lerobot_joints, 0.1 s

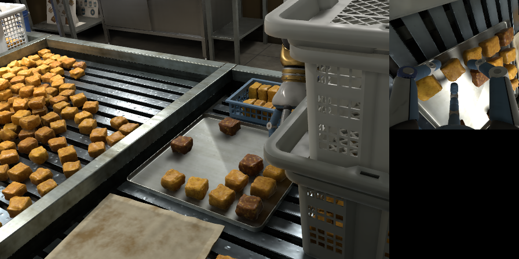R joints -11 29 -2 106 12 18 51, 619 99 41, 46 12 -88, 56 -80 18, 59, tips 0 -37 146, 33 18 147, -32 19 147. Torso joints 388. Base. Camera 1372 419 590, -68 -52 -51, -56 82 -10
{"j1.pos": -10.7, "j2.pos": 28.8, "j3.pos": -2.3, "j4.pos": 105.9, "j5.pos": 12.4, "j6.pos": 17.7, "j7.pos": 50.5, "grip.pos": 41, "thumb_x.pos": 0.0, "thumb_y.pos": -37.3, "thumb_z.pos": 146.5, "index_x.pos": 32.6, "index_y.pos": 18.4, "index_z.pos": 146.7, "middle_x.pos": -32.5, "middle_y.pos": 19.1, "middle_z.pos": 146.8, "t1.pos": 388.0, "forward.pos": 0.0, "left.pos": 0.0, "turn_left.pos": 0.0}

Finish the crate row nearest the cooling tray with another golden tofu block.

{"j1.pos": -15.5, "j2.pos": 30.4, "j3.pos": -6.7, "j4.pos": 105.0, "j5.pos": 9.7, "j6.pos": 16.9, "j7.pos": 53.6, "grip.pos": 42, "thumb_x.pos": 0.0, "thumb_y.pos": -36.8, "thumb_z.pos": 146.4, "index_x.pos": 32.0, "index_y.pos": 18.7, "index_z.pos": 146.8, "middle_x.pos": -32.9, "middle_y.pos": 19.6, "middle_z.pos": 146.7, "t1.pos": 388.1, "forward.pos": -0.1, "left.pos": 0.0, "turn_left.pos": 0.0}
